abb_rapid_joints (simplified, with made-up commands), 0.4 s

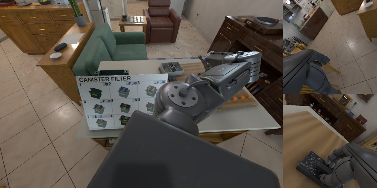R joints 91 124 -125 58 66 -52 98, -85 -817 876, 6 -8 -99, -80 -60 0, 22, tips 12 21 105, 20 57 106, 6 56 106, -8 34 55, -18 32 50. L joints -20 136 38 104 109 -59 44, 514 242 1244, 0 0 -100, -100 0 0, 81, tips 13 10 103, 18 -89 104, 3 -90 105, -11 -90 102, -24 -88 86. Torso joints 740. Base. Head -63 52. Camera 85 -69 1404, 28 -55 -78, -89 -45 0
T_ROB_R: MoveAbsJ [90.5,124.4,-124.6,57.7,66.0,-51.7,98.2], v10, fine, tool0;
T_ROB_R: g_MoveTo 22.4;
T_ROB_R: Set_thumb [12.3,21.3,104.7];
T_ROB_R: Set_index [19.7,56.5,105.7];
T_ROB_R: Set_middle [5.5,56.1,105.7];
T_ROB_R: Set_ring [-8.3,33.8,55.4];
T_ROB_R: Set_little [-18.3,32.4,50.3];
T_ROB_L: MoveAbsJ [-19.6,135.5,37.6,104.3,108.8,-59.5,43.7], v10, fine, tool0;
T_ROB_L: g_MoveTo 80.6;
T_ROB_L: Set_thumb [12.7,10.3,103.3];
T_ROB_L: Set_index [17.8,-89.0,104.3];
T_ROB_L: Set_middle [3.3,-89.5,105.2];
T_ROB_L: Set_ring [-10.6,-90.1,102.1];
T_ROB_L: Set_little [-23.7,-87.9,85.7];
Set_torso [739.9];
Set_base [0.0,0.0,0.0];
Set_head [-63.1,51.6];

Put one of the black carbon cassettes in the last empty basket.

T_ROB_R: MoveAbsJ [91.0,124.1,-125.2,57.3,66.0,-51.6,98.2], v10, fine, tool0;
T_ROB_R: g_MoveTo 19.7;
T_ROB_R: Set_thumb [12.3,23.3,104.7];
T_ROB_R: Set_index [19.7,55.5,105.7];
T_ROB_R: Set_middle [5.5,56.1,104.7];
T_ROB_R: Set_ring [-8.3,33.8,56.4];
T_ROB_R: Set_little [-17.3,32.4,50.3];
T_ROB_L: MoveAbsJ [-19.6,135.6,37.6,104.3,108.8,-59.5,43.7], v10, fine, tool0;
Set_base [0.1,0.0,0.0];
Set_head [-63.0,51.6];
